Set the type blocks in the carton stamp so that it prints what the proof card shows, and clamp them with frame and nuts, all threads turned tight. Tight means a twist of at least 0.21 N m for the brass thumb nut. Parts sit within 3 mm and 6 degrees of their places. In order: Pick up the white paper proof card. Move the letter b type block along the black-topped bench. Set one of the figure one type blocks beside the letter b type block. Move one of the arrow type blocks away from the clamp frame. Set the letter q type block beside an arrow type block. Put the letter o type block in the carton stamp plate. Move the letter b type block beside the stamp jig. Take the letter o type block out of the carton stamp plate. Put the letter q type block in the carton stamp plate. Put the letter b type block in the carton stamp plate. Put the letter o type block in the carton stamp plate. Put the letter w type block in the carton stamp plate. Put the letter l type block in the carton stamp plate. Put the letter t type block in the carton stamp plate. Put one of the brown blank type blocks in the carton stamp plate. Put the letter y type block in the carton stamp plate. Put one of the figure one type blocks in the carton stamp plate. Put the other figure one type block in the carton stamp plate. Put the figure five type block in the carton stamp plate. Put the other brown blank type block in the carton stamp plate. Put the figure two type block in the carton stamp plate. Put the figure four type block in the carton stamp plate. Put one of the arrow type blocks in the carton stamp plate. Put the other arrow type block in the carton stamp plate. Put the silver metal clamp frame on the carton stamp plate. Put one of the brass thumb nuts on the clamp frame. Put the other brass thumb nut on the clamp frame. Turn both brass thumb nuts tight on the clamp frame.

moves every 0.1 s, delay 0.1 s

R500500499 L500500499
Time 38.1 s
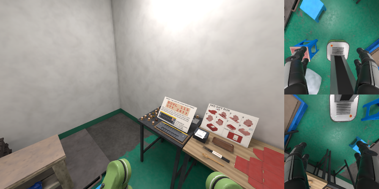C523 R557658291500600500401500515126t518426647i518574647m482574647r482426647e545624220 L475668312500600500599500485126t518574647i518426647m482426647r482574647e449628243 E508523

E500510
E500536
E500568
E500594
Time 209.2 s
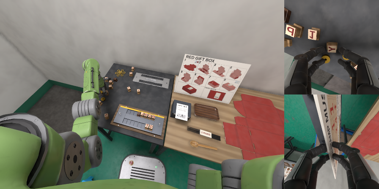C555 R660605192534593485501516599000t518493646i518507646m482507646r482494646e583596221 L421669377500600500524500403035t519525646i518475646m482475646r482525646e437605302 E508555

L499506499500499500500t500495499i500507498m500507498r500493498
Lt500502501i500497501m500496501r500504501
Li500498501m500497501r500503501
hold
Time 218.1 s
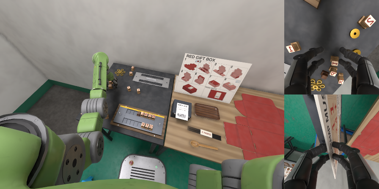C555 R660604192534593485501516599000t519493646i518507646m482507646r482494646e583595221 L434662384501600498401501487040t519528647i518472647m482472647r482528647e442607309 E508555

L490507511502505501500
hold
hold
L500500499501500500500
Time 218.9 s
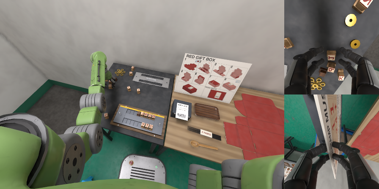C555 R660604192534593485501516599000t519493646i518507646m482507646r482494646e583595221 L432663388500600500400500492040t519528647i518472647m482472647r482528647e441607311 E508555

L499507499t500497500i500503500m500503500r500497500
L499515499t500497499i500503499m500504499r500496499
L499515500t500493498i500510497m500510497r500490497
L499510500t500499500i500501500m500501500r500499500
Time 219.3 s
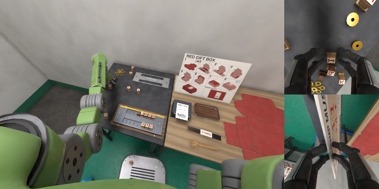C555 R660604192534593485501516599000t519493646i518507646m482507646r482494646e583595221 L432668388500600500400500491033t519524646i518475646m482476646r482524646e441608311 E508555

L499505500t500495499i500506499m500506499r500494499
Lt500501501i500498502m500497502r500503502
Lm500498501r500502501
hold
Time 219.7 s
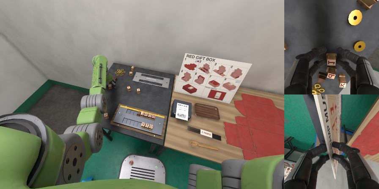C555 R660604192534593485501516599000t519493646i518507646m482507646r482494646e583595221 L432670388500600500400500491029t519523646i518477646m482478646r482522646e441609311 E508555

Lt500498500i500502500m500503500r500497500
Lt500495500i500505500m500505500r500495500
hold
Lt500496500i500505500m500505500r500495500
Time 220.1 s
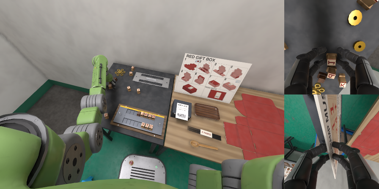C555 R660604192534593485501516599000t519493646i518507646m482507646r482494646e583595221 L432670388500600500400500491025t519520646i518479647m482480647r482520647e441609311 E508555

Li500504499m500504499r500496499
Lt500492497i500513495m500514495r500486495
Lt500485494i500522490m500524489r500476489
Lt500486493i500521490m500525488r500475488
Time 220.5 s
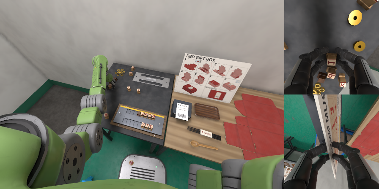C555 R660604192534593485501516599000t519493646i518507646m482507646r482494646e583595221 L432670388500600500400500491003t519511644i518492643m482483646r482517646e441609311 E508555

L498498499t500493497i500511495m500522490r500478490
L498490499t500508504i500488506m500501501r500499501
L500480498500501500500i500487506
L505470494500506499500m500502501r500498501
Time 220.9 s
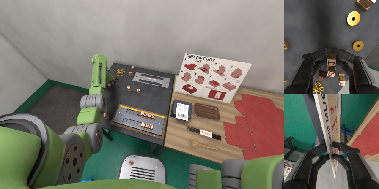C555 R660604192534593485501516599000t519493646i518507646m482507646r482494646e583595221 L432665387500600500400500492007t519513645i518490645m482481647r482519647e441608311 E508555

L513467487501512497500
L525476475502524496500m500504499r500496499
L537490464502535494500m500505499r500495499
L542498459503540493500r500495498
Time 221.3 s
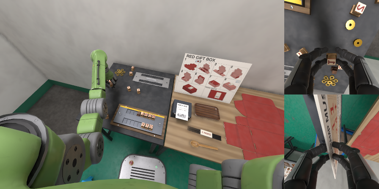C555 R660604192534593485501516599000t519493646i518507646m482507646r482494646e583595221 L440656380504600502402504519016t519516646i518484646m482481648r482519648e443608305 E508555

L543500459504541493500m500505498r500494498
L543501459505540494500m500506498
L543501459506540494500r500494498
L540501456508543493500m500507498
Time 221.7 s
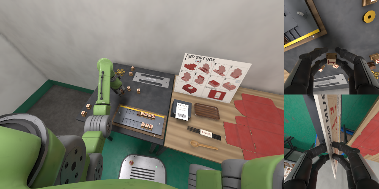C555 R660604192534593485501516599000t519493646i518507646m482507646r482494646e583595222 L462655360516599505436506577016t519516647i518484646m482482648r482518647e449618284 E508555

L535500454510545493500m500507497r500493497
L527501453512546494500
L519502454513545494500m500508497
L514504460511539495500r500492498
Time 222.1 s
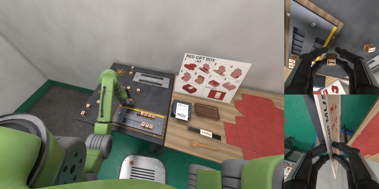C555 R660604193534593485501516599000t519493646i518507646m482507646r482494646e582595222 L474655340528596508498492600016t519516647i518484646m482482647r482518647e450626265 E508555

L510507470509530496500
L507518483505517497500m500509497
L504526493r500491497
L501518499
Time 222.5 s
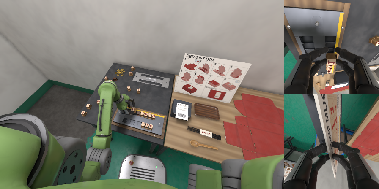C555 R660604193534593485501516599000t519493646i518507646m482507646r482494646e583595222 L478662332534594508526483595016t519516647i518484646m482482647r482518647e449632256 E508555

Lm500510497r500490497
hold
hold
Lm500511496r500490496
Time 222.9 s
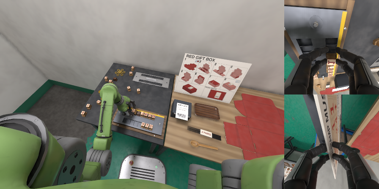C555 R660604193534593485501516599000t519493646i518507646m482507646r482494646e583595222 L478663332534594507526483595016t519516647i518484646m482482647r482518647e449633256 E508555

Lr500489496
hold
Lm500512496r500489496
Rt499525485 L499501500
